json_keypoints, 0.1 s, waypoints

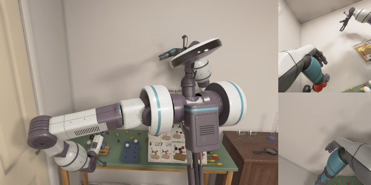R 619 -55 710, 24 89 -38, 94 -31 -13, 119, tips 21 -14 152, 30 130 154, 6 130 155. L 465 396 168, 83 -48 -30, -31 5 -95, 38, tips 21 -29 153, 34 -87 154, 9 -87 154. Base. Camera -762 471 926, 92 -24 -32, -25 -97 1
{"right": {"points": [590.1, -162.3, 755.7, 553.8, -33.6, 719.1, 684.7, -76.8, 701.3], "thumb": [21.3, -13.6, 151.9], "index": [29.9, 129.6, 153.6], "middle": [5.8, 130.2, 154.5]}, "left": {"points": [365.4, 453.1, 203.5, 455.6, 397.0, 140.5, 473.7, 394.4, 195.4], "thumb": [21.0, -28.9, 152.9], "index": [33.9, -87.0, 154.3], "middle": [8.8, -87.2, 154.1]}, "base": [0.0, 0.0, 0.000]}

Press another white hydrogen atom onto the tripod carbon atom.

{"right": {"points": [589.4, -161.7, 756.6, 553.6, -32.8, 719.9, 684.5, -76.4, 702.5], "thumb": [21.2, -13.5, 151.9]}, "left": {"points": [373.5, 440.4, 211.6, 462.2, 384.2, 146.7, 478.6, 376.5, 201.4], "thumb": [21.2, -29.4, 152.9], "index": [33.5, -86.4, 154.4], "middle": [8.8, -87.3, 154.1]}, "base": [0.1, -0.1, -0.001]}
